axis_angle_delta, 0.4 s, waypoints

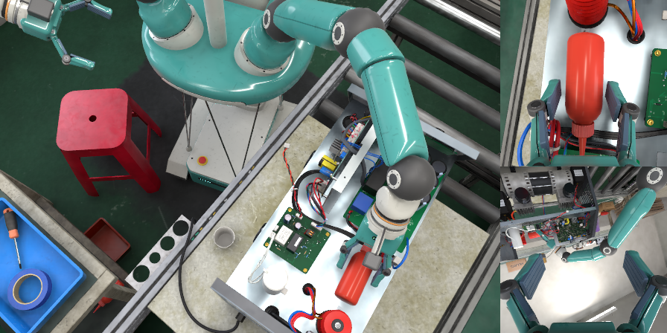R 394 -73 1248, -18 86 -48, -97 -7 23, 96. L 607 529 1074, 53 -1 -85, -18 -98 -10, 58. Camera 777 376 1876, -35 -14 -93, -34 94 -1

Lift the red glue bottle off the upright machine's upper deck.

right position: 0.0 0.0 0.0
left position: 0.0 0.0 0.1; gripper: 4.1
